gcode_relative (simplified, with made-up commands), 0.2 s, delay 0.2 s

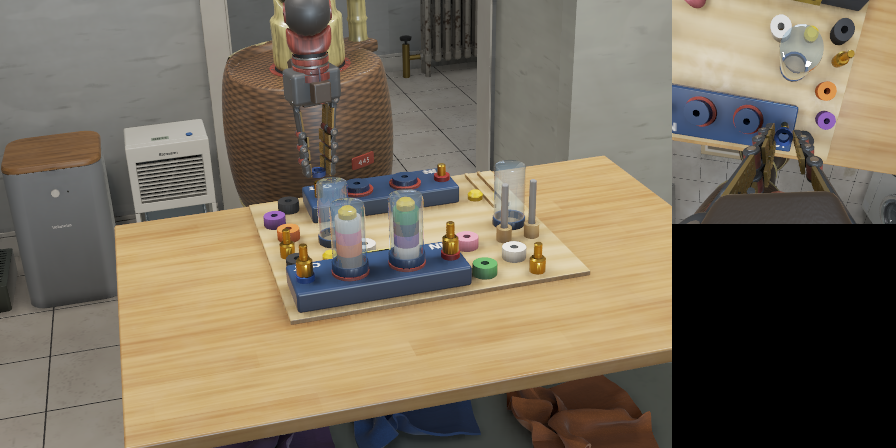R 408 -295 108, 0 -1 -100, -23 -97 1, 28. Base. Camera 1724 -1244 769, -72 54 -44, 62 78 -6

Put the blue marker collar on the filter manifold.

G91 G1 X2.2 Y-2.0 Z-7.5 A0.0 B-0.1 C-2.3 S25.7
